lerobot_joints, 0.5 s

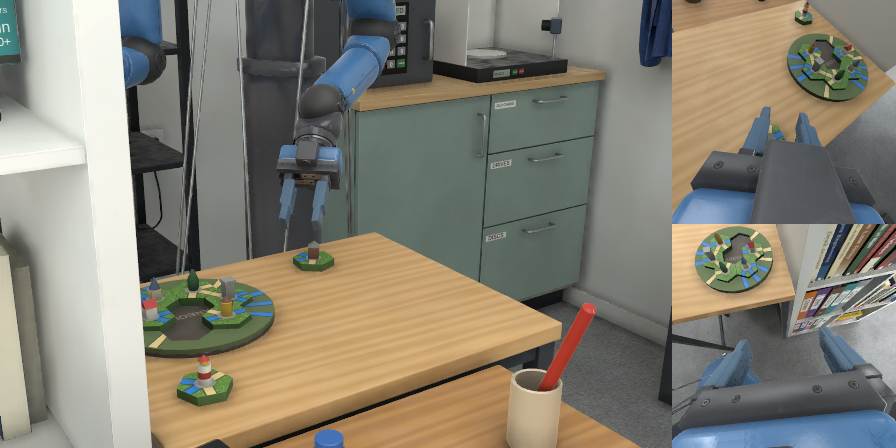R joints -6 -8 117 22 -76 134, 481 -94 141, 47 42 -78, 76 -64 12, 94. L joints 3 -38 119 -14 -30 17, 366 259 80, 77 16 -61, 21 -98 0, 38. Torso joints 790. Base. Camera 1490 763 498, -88 -35 -33, -37 93 1
{"right_j1.pos": -5.6, "right_j2.pos": -8.3, "right_j3.pos": 116.5, "right_j4.pos": 22.3, "right_j5.pos": -76.1, "right_j6.pos": 133.8, "right_grip.pos": 100, "left_j1.pos": 3.4, "left_j2.pos": -37.8, "left_j3.pos": 118.5, "left_j4.pos": -13.9, "left_j5.pos": -29.7, "left_j6.pos": 17.5, "left_grip.pos": 41, "t1.pos": 790.4, "forward.pos": 0.0, "left.pos": 0.0, "turn_left.pos": 0.0}

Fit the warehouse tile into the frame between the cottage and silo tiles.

{"right_j1.pos": -5.6, "right_j2.pos": -8.3, "right_j3.pos": 116.6, "right_j4.pos": 22.3, "right_j5.pos": -76.1, "right_j6.pos": 133.8, "right_grip.pos": 100, "left_j1.pos": 1.5, "left_j2.pos": -40.0, "left_j3.pos": 118.2, "left_j4.pos": -26.0, "left_j5.pos": -30.1, "left_j6.pos": 33.2, "left_grip.pos": 41, "t1.pos": 790.4, "forward.pos": 0.2, "left.pos": -0.1, "turn_left.pos": 0.0}
